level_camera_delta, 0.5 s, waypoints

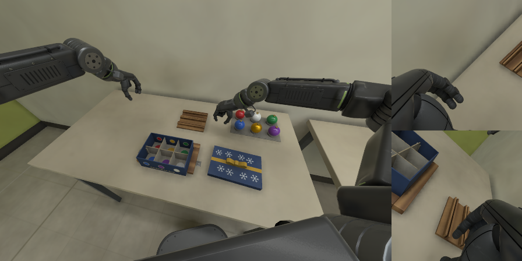R 113 407 419, -4 100 2, -92 -4 40, 16, tips 13 19 104, 13 60 105, 5 36 62, -8 34 55, -18 33 50. L -254 305 468, 0 100 0, -29 0 -96, 38, tips 13 -14 104, 20 -64 105, 5 -64 105, -8 -34 56, -18 -33 50. Base. Camera 527, 0 75 66, 100 0 0

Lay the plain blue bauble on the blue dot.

R597512550497519496498t500500500i500496500m500500500r500500500l500500501 L500500500500500500501t500500500i500500500m500501500r500500501l500500500 B500500500
